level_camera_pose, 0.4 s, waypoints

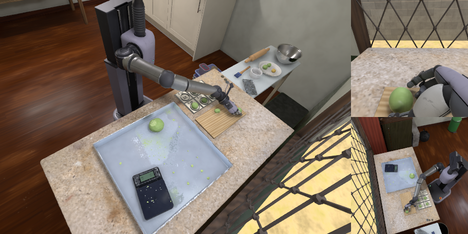R 472 828 675, 71 66 26, 35 0 -94, 34, tips 13 7 104, 13 71 105, 6 37 62, -8 34 55. Base. Camera 863, 8 81 58, 99 -10 0
R618707419571566526535500406034t500500500i500500500m500500500r500500500 B500500500

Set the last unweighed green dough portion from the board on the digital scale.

R619708419571565526535500406021t500509500i500490500
